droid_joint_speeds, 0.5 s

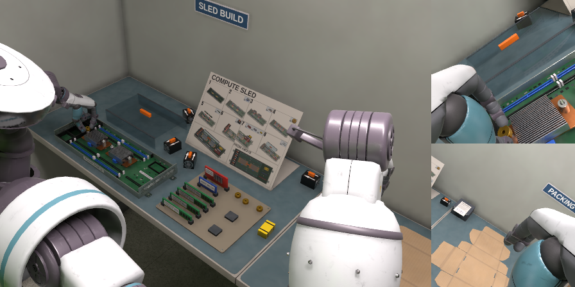R joints 3 81 62 119 90 -103 21, 429 -545 531, 0 0 -100, 100 0 0, 119, tips 21 -14 152, 30 130 154, 6 130 155. L joints 109 88 -117 101 69 -32 25, 599 608 59, 0 0 -100, -100 0 0, 4, tips 20 -41 152, 24 -77 155, 9 -55 87. Torso joints 527. Base. Camera -206 -756 1133, 60 52 -60, 67 -75 2

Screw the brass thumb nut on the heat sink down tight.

[0.00, 0.00, 0.00, 0.00, 0.00, 0.00, 0.00, 0.00, 0.000, 0.000, 0.000, 0.000, 0.000, 0.000, 0.000, 0.000, 0.000, 0.00, 0.00, 0.00, 0.00, 0.00, 0.00, 0.00, 1.00, -0.013, -0.010, 0.001, 0.011, 0.008, -0.001, 0.000, 0.000, 0.000, 0.000, 0.000, 0.000, 0.000]
